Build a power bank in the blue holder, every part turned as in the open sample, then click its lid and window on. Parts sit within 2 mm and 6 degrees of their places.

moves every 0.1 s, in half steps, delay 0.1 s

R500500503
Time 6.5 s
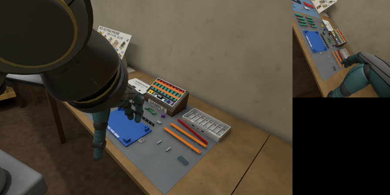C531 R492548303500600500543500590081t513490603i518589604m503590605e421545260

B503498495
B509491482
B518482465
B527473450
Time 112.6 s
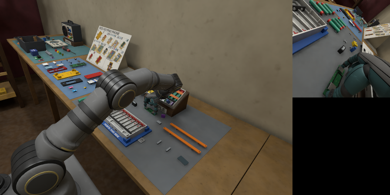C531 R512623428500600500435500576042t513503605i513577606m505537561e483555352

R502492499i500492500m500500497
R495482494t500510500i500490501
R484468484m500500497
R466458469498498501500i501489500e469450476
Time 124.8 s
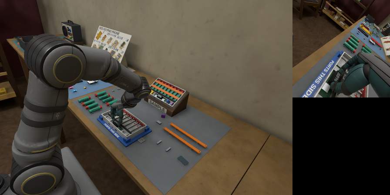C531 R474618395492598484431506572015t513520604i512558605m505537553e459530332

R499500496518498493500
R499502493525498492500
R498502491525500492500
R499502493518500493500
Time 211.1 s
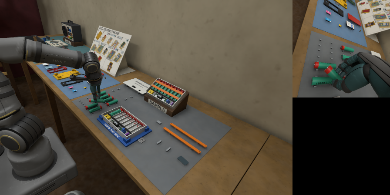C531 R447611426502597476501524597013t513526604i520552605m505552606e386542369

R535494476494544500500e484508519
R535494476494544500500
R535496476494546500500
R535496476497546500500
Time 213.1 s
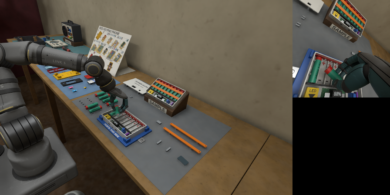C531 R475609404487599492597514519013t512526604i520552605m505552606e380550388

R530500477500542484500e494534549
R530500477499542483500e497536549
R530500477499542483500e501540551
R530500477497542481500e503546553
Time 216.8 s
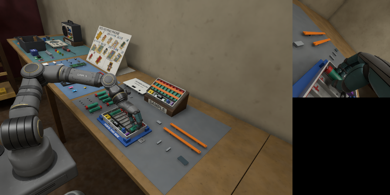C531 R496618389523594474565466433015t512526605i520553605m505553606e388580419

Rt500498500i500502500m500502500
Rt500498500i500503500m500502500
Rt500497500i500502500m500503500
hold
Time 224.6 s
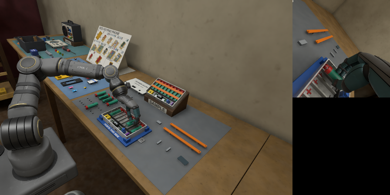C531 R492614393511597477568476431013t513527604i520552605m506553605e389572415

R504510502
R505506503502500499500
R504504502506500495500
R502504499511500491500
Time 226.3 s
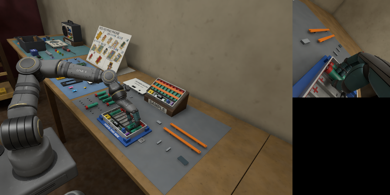C531 R493618393515597482567476430015t512526604i520553605m506553605e388572415

Rt500498500i500502500m500502500
Rt500498500
hold
R502498499t501498500
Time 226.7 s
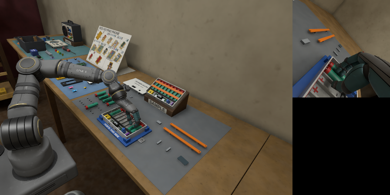C531 R493618393515597482567476430020t512524604i520556605m506556605e388572415

R500494500
R500488500
R501482502i500501500
R493476511
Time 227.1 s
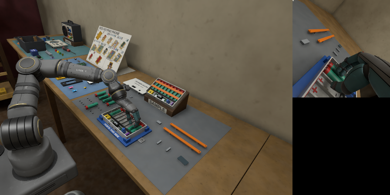C531 R493617393515597482567476429022t513522604i520556605m506556605e388572415

R482472528504500502500
R463472552507500505500
R448476575509500508500
R437482593511500509500
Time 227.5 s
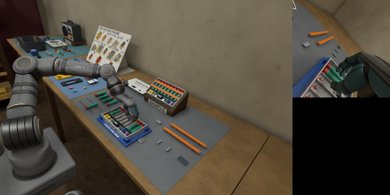C531 R488612399514598484567479429022t513522604i520557605m506556605e384571413

R432488602512500511500
R429492605513500512500
R429496605513500512500
R430500603513500512500
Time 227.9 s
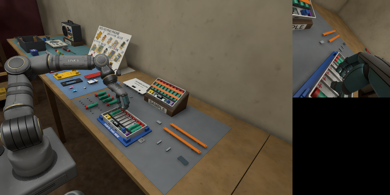C531 R476610417508599491568488428022t513522604i520557605m506556605e378571411

R433506601512500511500
R440512590511500509500
R453518571509500508500
R468518546
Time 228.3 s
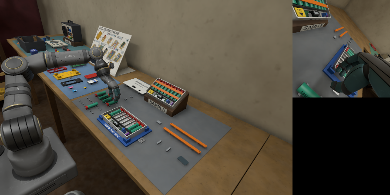C531 R465611433503600497569496428022t513522604i520557605m506556605e377572411

R485512523504500505500
hold
hold
hold
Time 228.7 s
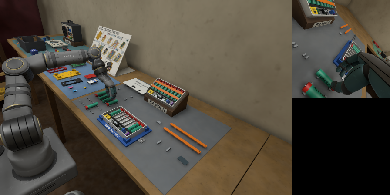C531 R460614439500600500569500427022t513522604i520557605m506556605e377573411

hold
R504512502t500498500i500502500m500503500
R507522505
R508532506
R507532505t500499500
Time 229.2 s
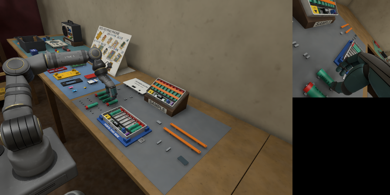C531 R461616440500600500569500427026t513520604i520558605m506559605e377574412

R504530502
R504526499
R502520499
R503514500
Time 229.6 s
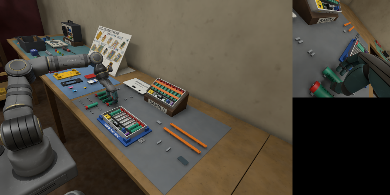C531 R461621440500600500569500427026t513520604i520559605m506559605e377575413

hold
hold
hold
Rt500502500i500498500m499497500
Rt500508500i500492500m500492500
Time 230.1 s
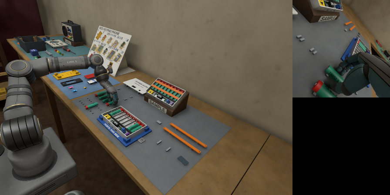C531 R462623440500600500569500427026t513520604i520559605m506559605e377576413

Rt500502500i500499500m500499500
Rt500506499i499498499m500498499
Rt500502500i499500500m499500500
Rt500503500i500501500m500500501
Rt500502501
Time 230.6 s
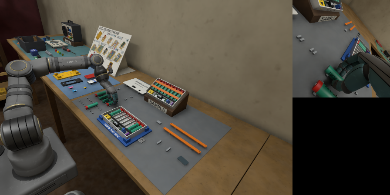C531 R462623440500600500569500427017t513526604i520555605m505555605e377576413

Rt500499500i501500500m500499500
Rt500503499i500497500m500497499
Rt501507497i499495499m500495498
Rt501510497i499495499m500495498
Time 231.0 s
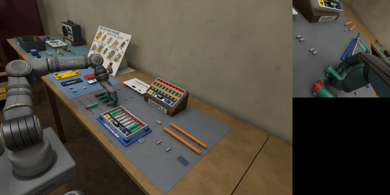C531 R462623440500600500569500427016t513526604i520555605m505555606e377576413

R502494499
R502488499i499495499m499495498
R503470495503494503500t500508498e498490494
R506456492507488505500e498478486
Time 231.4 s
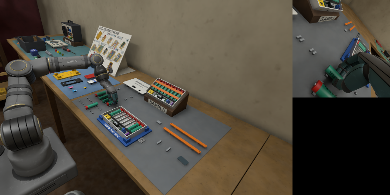C531 R462622440500600500569500427013t513528604i520554605m505554605e377575413

R510454487511478509500e499462474
R514464483513470512500e503448466
R516476479513464515500
R518482477513460518500
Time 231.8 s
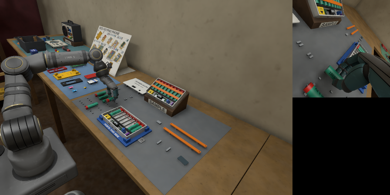C531 R463615439495600505576507436013t513528604i520554605m505554605e377570409

R516486479513460518500
R516486479511460519500
R516488479510460518500
R516490479509458516500
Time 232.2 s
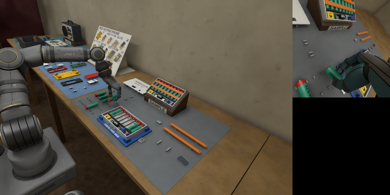C531 R465612435482598510588520457013t513528604i520554605m505554605e380560402

R517492480507458518500
R517494480506458516500
R517494480504458517500
R517494480503458516500
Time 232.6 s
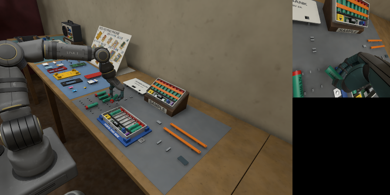C531 R467610431468594507593533485013t513528604i520554605m505554605e389550393

R517494480502456514500
R517496480502456514500
R514496480500456513500
R516496481499456514500
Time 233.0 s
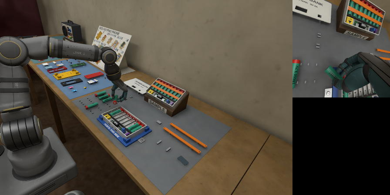C531 R470609428458591498590542510013t513528604i520554605m505554605e398545387

R516496481499456511500
R516496481499456511500
R514496480498456510500
R514498480496456508500
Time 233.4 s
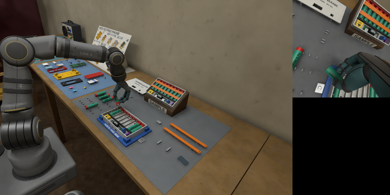C531 R472609424454588485581548533013t513528604i520554605m505554605e404545386

R514498480498456507500
R513498481498454507500
R513498481498454504500
R513500481498454504500
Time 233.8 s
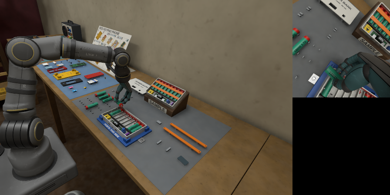C531 R474608420456586473569551551013t513528604i520554605m505554605e407545386

R514500480500454503500t499508498
R513500478500454503500
R512498480498454501500
R512498480500456500500t500509497i500495498
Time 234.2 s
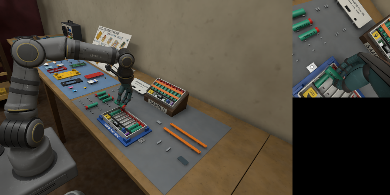C531 R477608417464585461551553568013t512528604i519554605m505554605e411546387

R512500480501456502500
R513500478503456500500
R513500478503454500500
R512500477504454499500e506500498
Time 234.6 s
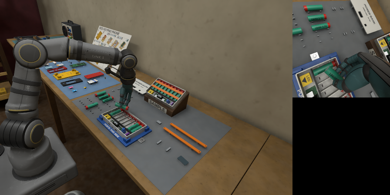C531 R479608412477585452527553581013t511528604i520553605m505554605e413546386

R510500478507454499500
R512502477507454499500
R512502477508456501500t502510497i499496499e507502496
R512502477510456502500e508502501
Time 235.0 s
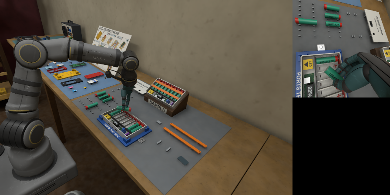C531 R481609409490587451507550586013t511528604i520553605m505554605e414545385

R512502477510456502500e508504504
R512502477511456504500e511504507
R513502476511456504500e513508510
R513502476512456505500e514510514
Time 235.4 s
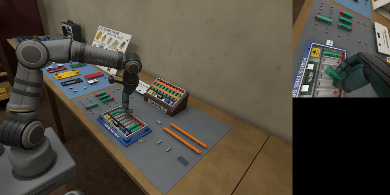C531 R484609404503590456479544588013t512528604i520553605m505554605e416546386

R513504476514456504500e519510510
R513504476514456507500e522514513
R513506476515458508500e527516514
R513506476513458510500e533518514
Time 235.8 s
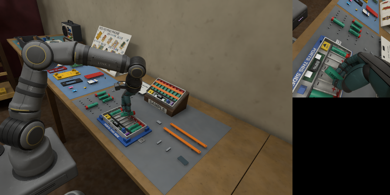C531 R486610401510593464458536583013t512528604i520553605m505554605e419548387

R513512478515460511500e536520514
R512514480512464511500e535524517
R507512486509476508500e524518513
hold
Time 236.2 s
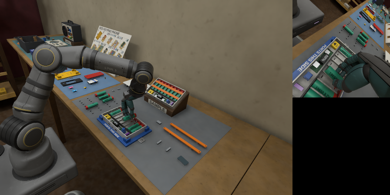C531 R488612397511596475436526572013t512528604i520553605m505554605e425551390

R502500499
hold
hold
R500508500497502503500
R499516498495502504500
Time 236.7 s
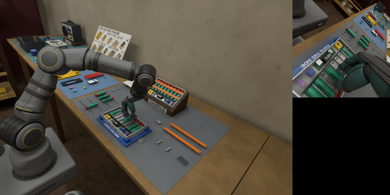C531 R489613396511597478432524570013t512528604i520553605m505554605e426553391

R500520497
R502516499498502501500
R504510502
R504504505502500499500
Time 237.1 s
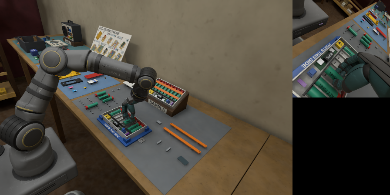C531 R489616396509597476433524570013t512528604i520553605m505554605e427554392

R503504503505500493500
R500504500508500491500
R497506497508500491500
R497506497
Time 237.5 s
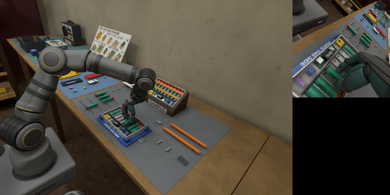C531 R489617397512597478433524571013t512528604i520553605m505554605e426553392

R499506498
R500506500
hold
hold
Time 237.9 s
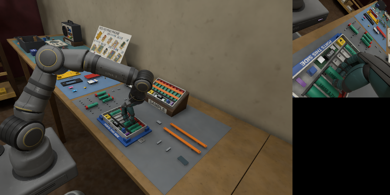C531 R489618396514597480434524571013t512528604i520553605m505554605e425552391

hold
Rt501505499i500497500m500498500
Rt499500500i500499500m500499500
Rt500499500i500501500m500501500
Rt500499500i500502500m500502500
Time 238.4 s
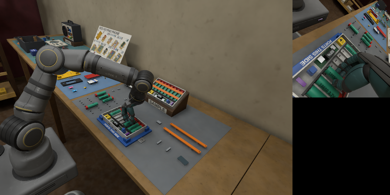C531 R489618396514597480434524571015t512526604i520553605m505554605e425552391

Rt500499500i500503500m500503500
hold
Ri500500499m500500499
Ri500499500m500499500
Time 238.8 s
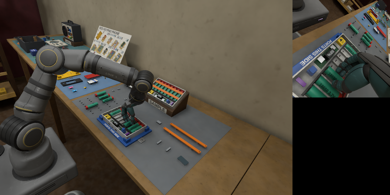C531 R489618396514597480434524571019t512525605i520556605m505556605e425552391

R502498499i500499500
R500494500
R500488500
R498482501t500498500m500501500
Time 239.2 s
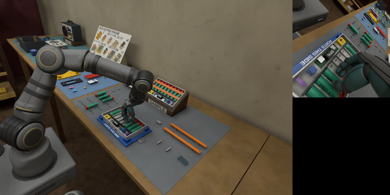C531 R489618396514597480434524571018t512525604i520555605m505556605e425552391

R492476512503500500500i500501500
R479474531504500502500t501497500
R463474555505500503500
R446478579507500505500
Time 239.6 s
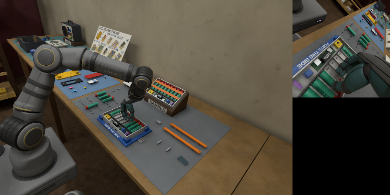C531 R487614399514597481434523571021t512523605i520556605m505556605e423551390

R435484594508500506500
R429488602509500508500m501500500
R426490604509498508500
R427492606509498508500e466490494
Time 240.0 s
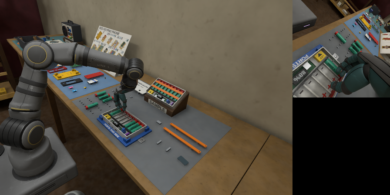C531 R477611414511598485433518572022t513522605i520556605m505557605e416548390

R427496606511500507500
R427498606511500507500
R427500606512500508500
R427500606511498509500
